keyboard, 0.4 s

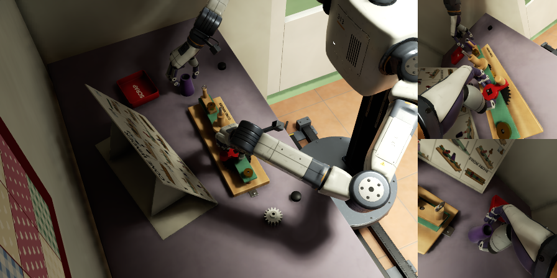R -153 1190 1165, 0 100 0, -92 0 -39, 50, tips 15 14 124, 24 79 125, 6 79 126, -10 41 62, -22 40 56. L 10 1182 850, 0 100 0, 39 0 -92, 38, tips 15 -20 124, 24 -74 125, 6 -73 125, -10 -40 65, -21 -39 58. Base. Camera 1252, -5 80 60, 100 6 0

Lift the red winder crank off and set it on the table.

R> r2 x1 ring 0 0 2 little 0 0 1 L> x16 thumb 1 -8 -3 index 0 6 -1 middle 0 6 -2 ring 0 0 -2 little 1 -1 -2
